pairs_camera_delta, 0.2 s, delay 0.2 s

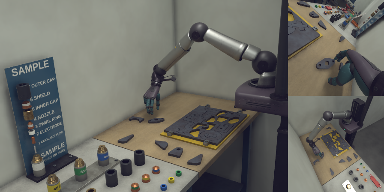R 59 79 1788, 6 95 30, -52 29 -80, 66, tips 15 6 125, 24 87 126, 7 87 126, -10 40 66, -21 39 60. Base. Camera 723, -6 -94 -33

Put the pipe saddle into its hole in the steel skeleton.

position x=-93 y=+19 z=+16 rotation rx=+0.9 ry=+6.6 rz=+3.0 grip=+1 thumb thumb_x=+0 thumb_y=+0 thumb_z=+0 index index_x=+0 index_y=+0 index_z=+0 middle middle_x=+0 middle_y=+1 middle_z=+0 ring ring_x=+0 ring_y=+0 ring_z=+0 little little_x=+0 little_y=+0 little_z=+0 | base forward=+0 left=+0 turn_left=+0.0
